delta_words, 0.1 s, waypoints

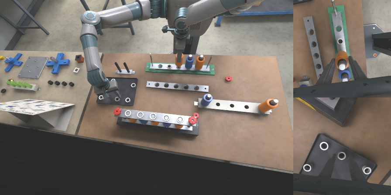R -339 798 354, 0 100 0, -97 0 -23, 43. L 90 711 562, 0 100 0, 16 0 99, 47. Base. Camera 844, -15 91 39, 99 16 0

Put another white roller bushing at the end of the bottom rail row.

R right 0 tipaway 0 L right 1 away 1 tipaway 0 close 10 B500500500
